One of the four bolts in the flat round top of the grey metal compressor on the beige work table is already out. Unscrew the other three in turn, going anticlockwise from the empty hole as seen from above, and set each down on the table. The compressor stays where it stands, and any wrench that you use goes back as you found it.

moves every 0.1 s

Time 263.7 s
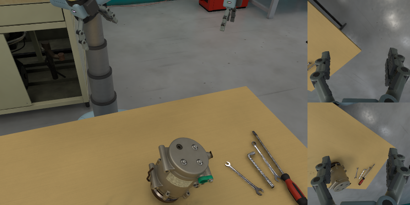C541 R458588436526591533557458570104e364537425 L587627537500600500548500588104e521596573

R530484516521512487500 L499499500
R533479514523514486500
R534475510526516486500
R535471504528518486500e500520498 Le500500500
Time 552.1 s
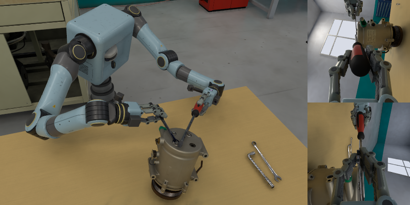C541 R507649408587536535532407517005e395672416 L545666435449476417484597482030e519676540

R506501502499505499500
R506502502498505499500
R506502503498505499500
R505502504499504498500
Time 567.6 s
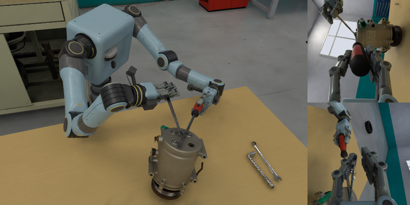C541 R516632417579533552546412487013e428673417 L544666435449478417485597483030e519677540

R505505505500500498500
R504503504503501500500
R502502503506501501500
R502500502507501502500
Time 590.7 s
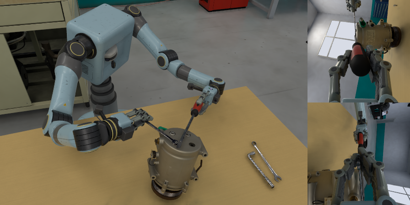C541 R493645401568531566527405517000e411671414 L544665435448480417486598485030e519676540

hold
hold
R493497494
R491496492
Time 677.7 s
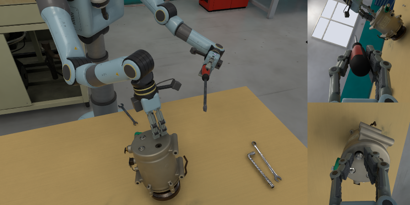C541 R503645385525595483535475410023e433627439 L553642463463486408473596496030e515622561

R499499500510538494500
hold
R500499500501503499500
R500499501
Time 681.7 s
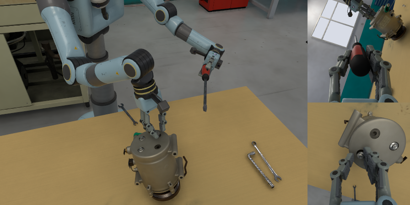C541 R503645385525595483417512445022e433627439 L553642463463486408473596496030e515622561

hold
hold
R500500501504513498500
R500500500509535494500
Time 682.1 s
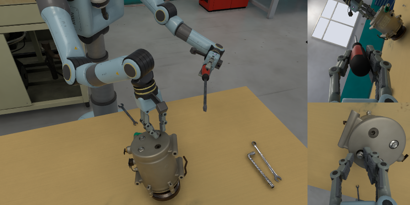C541 R503645385525595483412516456022e433627439 L553642463463486408473596496030e515622561

R500500500514552491500
R500500500515559490500
R499499500515561490500
R499499500515561490500
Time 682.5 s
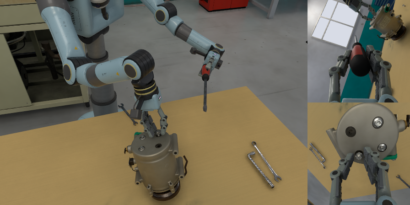C541 R503645385525595483412530536022e433627439 L553642463463486408473596496030e515622561

R499499500516561490500
R499499499516561489500
R499499500515561489500
R499499500515560490500
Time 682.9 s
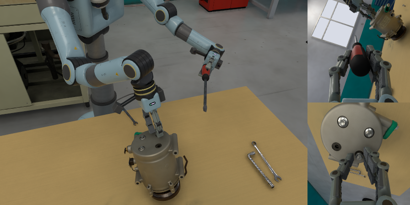C541 R503645384525595483474524594022e433627439 L553642463463486408473596496030e515622561

R499499501516560490500
R500499500516561490500
R499500501515561490500
R499500501515561490500
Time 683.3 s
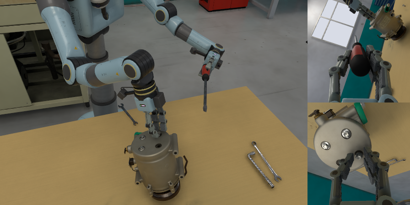C541 R503645385525595483554501584022e433627439 L553642463463486408473596496030e515622561

R499500501515560490500
R499499500516560489500
R500499501516561489500
R499499501515561490500
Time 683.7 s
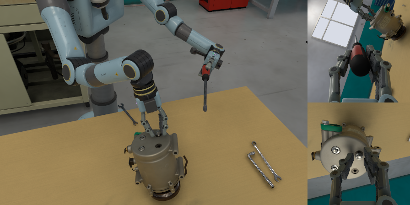C541 R503645385525595484595479525022e432627439 L553642463463486408473596496030e515622561

R500499501515561490500
R500499501515560489500
R500500501516560489500
R499500501516561490500
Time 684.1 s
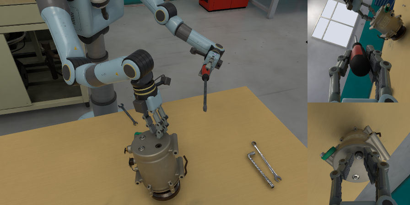C541 R503645385525595484570470435022e432627439 L553642463463486408473596496030e515622561

R500499501516561490500
R500499501515561490500
R500499501512548492500
R500499501506526495500
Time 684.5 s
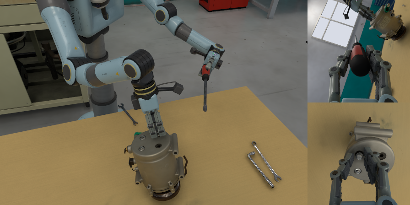C541 R503645385525595484504482402022e433627439 L553642463463486408473596496030e515622561

R500499500502508498500
hold
hold
R499499501500499500484
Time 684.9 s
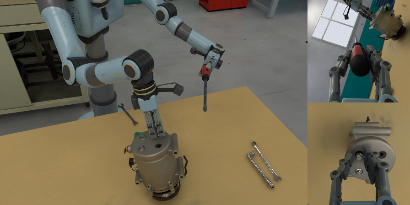C541 R503645385525595483501483402022e433627439 L553642463463486408473596496030e515622561

hold
hold
R500500500
hold
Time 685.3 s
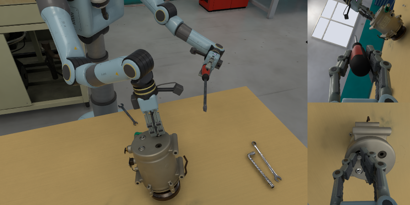C541 R503645385525595484502483402007e433627439 L553642463463486408473596496030e515622561

hold
R500500500499497501497
R500500500494477504500
R499500500488455507500
R499500500485442509500
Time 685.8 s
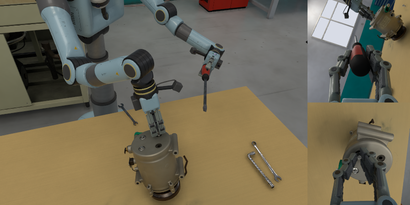C541 R503645385525595483531476408007e433627439 L553642463463486408473596496030e515622561

R499500499484440510500
R500500499485439511500
R500500500485439510500
R500500500485439510500
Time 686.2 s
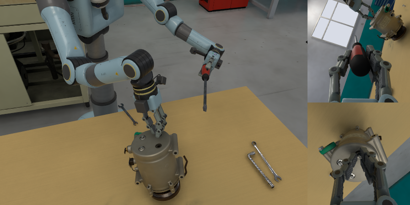C541 R502645385525595484586470458007e433627439 L553642463463486408473596496030e515622561

R500500499484439510500
R500500499484440510500
R500500500484440510500
R500500500484439510500
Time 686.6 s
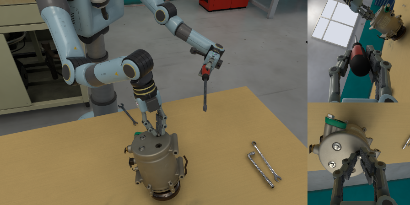C541 R502645385525595483585486550007e432627439 L553642463463486408473596496030e515622561

R500500499484439510500
R500500500484439510500
R500500500484440510500
R500500500484439511500
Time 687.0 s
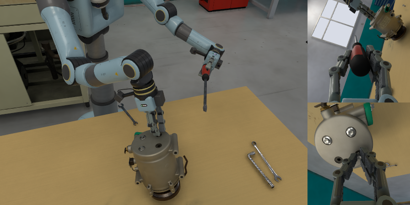C541 R503645385526595483520512597007e432627439 L553642463463486408473596496030e515622561

R500500500484439511500
R500500500484439510500
R500500501485440510500
R500500501484440510500
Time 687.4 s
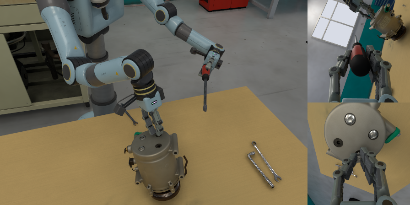C541 R503644384525595483440529575007e433627439 L553642463463486408473596496030e515622561

R500500501484439510500
R500500501484439510500
R500500500484439510500
R500500501484440510500
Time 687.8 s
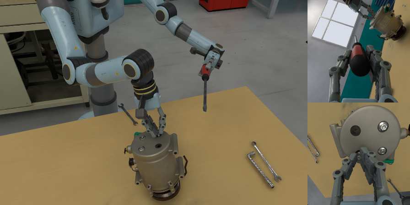C541 R503644385525595483403525498007e433627439 L553642463463486408473596496030e515622561

R500500501485443510516
R499500501491462507500
R500500500496484503500
hold
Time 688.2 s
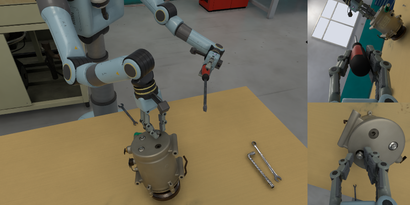C541 R503645385525595483417512446023e433627439 L553642463463486408473596496030e515622561

R500500500501504499500
R500499500506523495500
R500499500511545492500
R499499500515558490500
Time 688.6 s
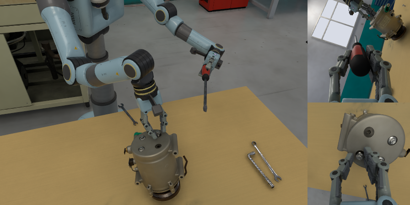C541 R503645385525595483406520473023e433627439 L553642463463486408473596496030e515622561

R499499500516560490500
R499499500515561490500
R500499500515561490500
R500499501515561490500
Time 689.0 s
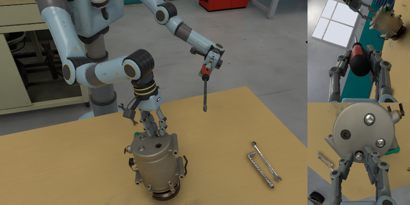C541 R503645384525595483417530546023e433627439 L553642463463486408473596496030e515622561

R499499500516560489500
R499500500516560489500
R498500500516561490500
R499499501516561490500
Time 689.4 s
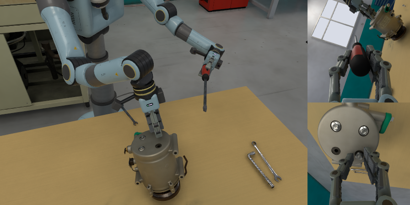C541 R503645384525595484494518598023e433627439 L553642463463486408473596496030e515622561

R499499501515561490500
R499499500515561490500
R499500500516560490500
R500499501516560490500
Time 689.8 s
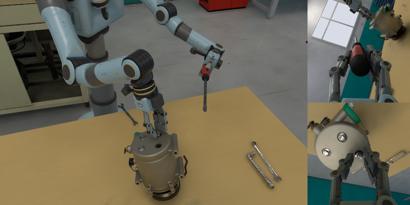C541 R503645384525595483570494571023e433627439 L553642463463486408473596496030e515622561

R499499501515561490500
R499499501515561490500
R499500501515561489500
R500500501516561489500
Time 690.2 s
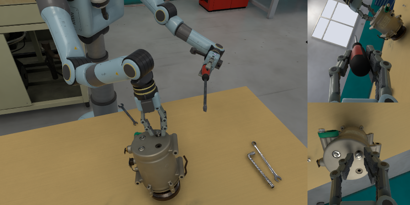C541 R502645385525595483596474493023e433627439 L553642463463486408473596496030e515622561

R500499501516560489500
R500499501516560490500
R500499501515561490500
R500499501515561490500
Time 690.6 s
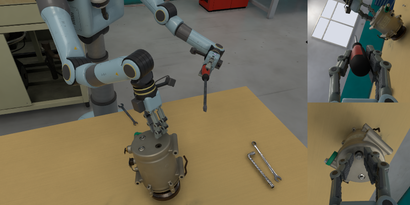C541 R503645385525595484553472420023e433627439 L553642463463486408473596496030e515622561

R500499501514557490500
R500499501510537493500
R500500500504516497500
hold
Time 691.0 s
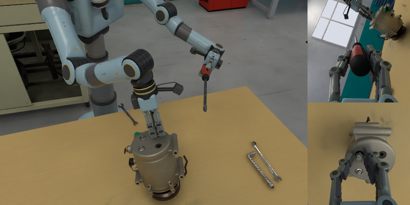C541 R503645385526595484502482402023e433627439 L553642463463486408473596496030e515622561

hold
R499499501
R499500501
R500503500
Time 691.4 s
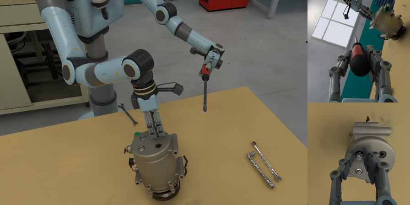C541 R503645385525595483501482402023e432627439 L553642463463486408473596496030e515622561

R501504499500500500487
hold
hold
hold
